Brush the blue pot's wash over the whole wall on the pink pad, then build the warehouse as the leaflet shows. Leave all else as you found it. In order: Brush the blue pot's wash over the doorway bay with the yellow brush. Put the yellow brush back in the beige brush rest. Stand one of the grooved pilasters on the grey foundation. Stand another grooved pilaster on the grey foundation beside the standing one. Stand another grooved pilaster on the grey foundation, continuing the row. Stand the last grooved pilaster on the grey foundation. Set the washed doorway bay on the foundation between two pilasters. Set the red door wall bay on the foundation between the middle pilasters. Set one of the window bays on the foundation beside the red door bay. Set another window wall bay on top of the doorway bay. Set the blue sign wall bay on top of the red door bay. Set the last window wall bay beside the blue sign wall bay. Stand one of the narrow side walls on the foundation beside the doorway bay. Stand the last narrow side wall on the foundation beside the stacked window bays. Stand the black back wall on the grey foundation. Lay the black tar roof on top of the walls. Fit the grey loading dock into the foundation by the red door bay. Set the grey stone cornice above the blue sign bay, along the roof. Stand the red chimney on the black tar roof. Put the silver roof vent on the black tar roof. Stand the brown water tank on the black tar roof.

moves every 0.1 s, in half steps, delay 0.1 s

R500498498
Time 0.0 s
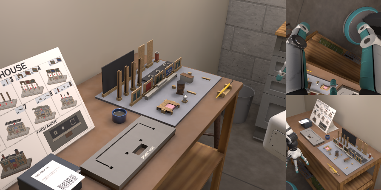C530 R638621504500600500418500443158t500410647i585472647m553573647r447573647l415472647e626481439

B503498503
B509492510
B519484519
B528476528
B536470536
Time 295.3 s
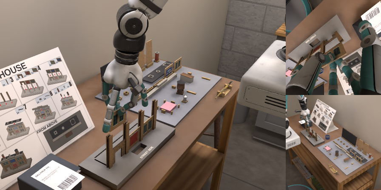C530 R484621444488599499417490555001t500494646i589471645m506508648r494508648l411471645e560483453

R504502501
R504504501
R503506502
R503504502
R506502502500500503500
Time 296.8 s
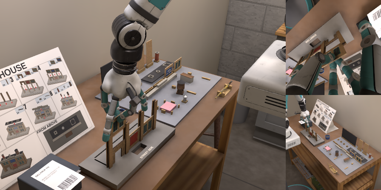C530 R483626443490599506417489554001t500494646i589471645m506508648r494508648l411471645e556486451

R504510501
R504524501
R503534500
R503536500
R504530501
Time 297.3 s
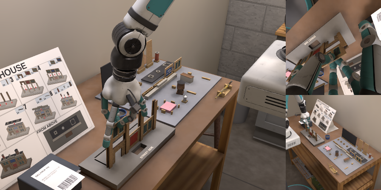C530 R483633443490599506417489554001t500494646i589471645m506508648r494508648l411471645e551490450

R503522502500500500500
R503510502
hold
R503498500
hold
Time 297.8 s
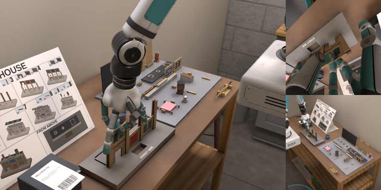C530 R483636443490599506417489554001t500494646i589471645m506508648r494508648l411471645e549492450

Rt500509495m492492494r508492494
Rt500503498m497497498r503497498
R502500501t500499500m501500500r500501500
hold
R504500501m500500499r500500499
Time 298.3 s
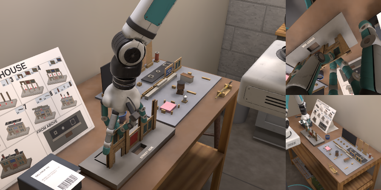C530 R483636443490599506417489554004t500492646i589471645m507509649r493509649l411471645e549492449

Rt500499499m500501499r499500499
Rt500497499m501502499r498502499
R502492501t500492500i508497496m503505499r497505499l492497496
R503482502t500489500i513496492m504507499r496507499l487496492
R512464514t500491501i516495489m504506500l487496492
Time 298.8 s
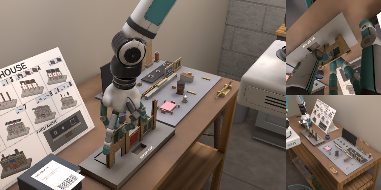C530 R483635443490599506417489554015t500485646i596469642m509513647r490513647l405469642e550491450

R525450531i514495490m503504500l487496491
R532448558i511496491l490497493
R537458582i507497494l492497494
R536474596i503499497l494498495
R534488599501498498500i504499496
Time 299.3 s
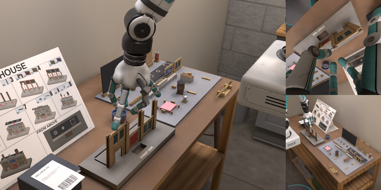C530 R491624460490599505417489554024t500480646i609464633m512517647r488516647l390464632e561482458

R533498601
R530502601
R530504604i502499498
R530506604l499500499
R532508602
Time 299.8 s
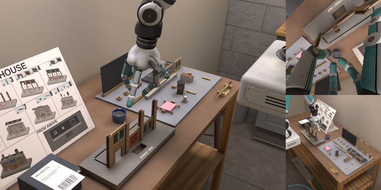C530 R498625485491599505416489554024t500480646i609464632m512517647r488516647l388464630e564481468

R532510602501500498500i504499496
R530510601
R530512601
R530512601500500500500i503499497
R532514602
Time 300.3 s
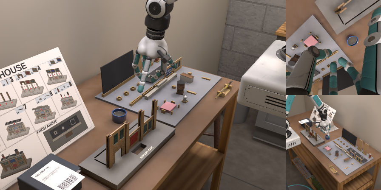C530 R507629516491600505416490553024t500480646i610464632m512517647r488516647l387464629e565484484

R532514602
R530514601
R530516601
R531518600
R533520601503498500500
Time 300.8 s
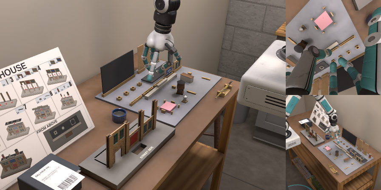C530 R515633544491600505416490553024t500480646i610464632m512517647r488516647l387464629e566490499

R534522599
R533524596
R533526596
R533530596500500500500
R533532594
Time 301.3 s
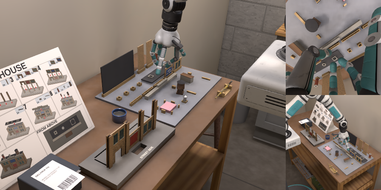C530 R524641571492600505415490552024t500480646i610464632m512517647r488516647l387464629e568501515

R533532591
R532532585
R528526567
R520518547
R509508522
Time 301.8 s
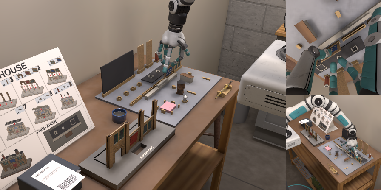C530 R531649591492600504415491552024t500480646i610464632m512517647r488516647l387464629e570512525

R504502505
hold
hold
hold
hold
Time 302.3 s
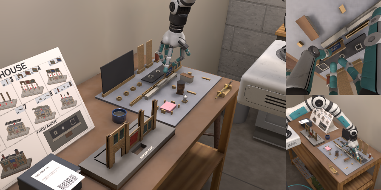C530 R531649593492600505415490553024t500480646i610464632m512517647r488516647l387464629e571514527

R501498496
R499496494
hold
hold
hold
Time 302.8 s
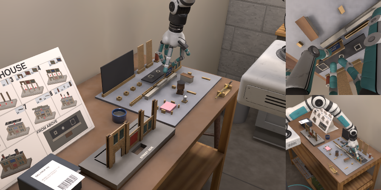C530 R531649592492600505415490552024t500480646i610464632m512517647r488516647l387464629e571513527

R501508498t500503500m498497500r502497500
R500518497t500505500m497495500r503496500
R500522497r503496500
R500518497t500505500m496495499r503495499
R501510498t500505500m496495499r503495499
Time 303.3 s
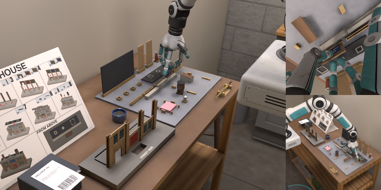C530 R531654592492600505415490553014t500485646i610464632m509512647r491512647l387464629e570516528

Rt500505500r503496500
R501498498t500505500m497496500r503496500
Rt500505500m497496500r503496500
Rt500505500m496496500r504495501
Rt500501500m496495502r505495502
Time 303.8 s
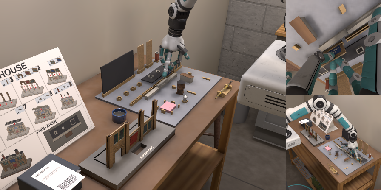C530 R531654592492600505415490553003t500491647i610464632m507508648r493508648l387464629e570517528

Rt500505496i502499498m496496496r504496496l502500502
R501498498t500510493i499500501m493492492r507492491l505501505
R501486498t500514491i496502504m491490488r509490488l506502505
R501474498t500512492i494502505l506502505
R501470498t500511493i493502506m491488491r509488491l506502505
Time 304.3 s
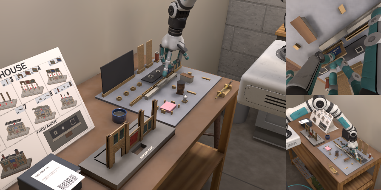C530 R531652592492600505415490552001t500494645i607465635m506508647r494508647l393465634e570515527

R501474498t500511494i494502504l506502505
R501482498i496501503l506502505
Ri497501502l506502504
hold
hold
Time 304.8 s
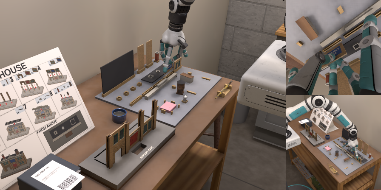C530 R531648592492600505415490552001t500494645i598468641m506508648r494508648l401468641e571513526

R494488478l503501502
R486474455l505501503
R478462429
R471456412
R469456403
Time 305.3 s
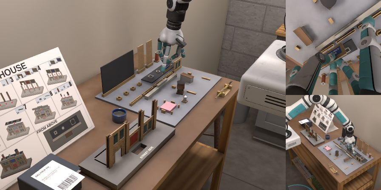C530 R526641578492600505416490553001t500494645i596469642m506508648r494508648l406469643e569503518

R471458402497500500500
R471460402
R472462400
R473466398499500502500
R474468397
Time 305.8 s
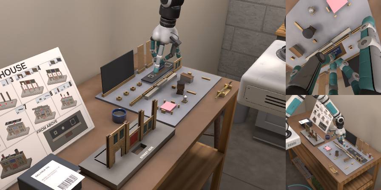C530 R517631551491599505416490553001t500494645i596469642m506508648r494508648l406469643e568490501

R476468398496502502500
R476470398
R476472398
R474472397498500503500
R474474397
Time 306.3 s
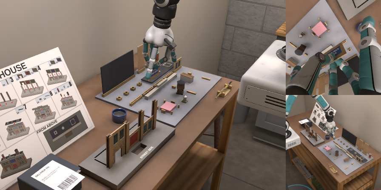C530 R509623523490599504416489554001t500494645i596469642m506508648r494508648l406469644e570482485

R477474396
R477474396496500502500t500511493r509489492
R477476396
R478478397496502502500
R478478397
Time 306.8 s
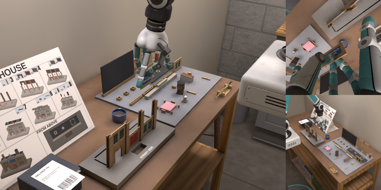C530 R502617494488599502417489555001t500494645i596469642m506508648r494508648l406469644e573477471

R478482395498500503500
R478488395498500503500
R480504399496500502500
R483520405496500502500
R489530430
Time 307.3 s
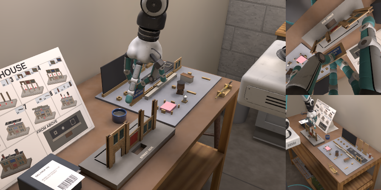C530 R496617466486599501418488555001t500494645i596469642m506508648r494508648l406469644e571477461

R495530456
R500520483
R502506497499500502500
hold
hold
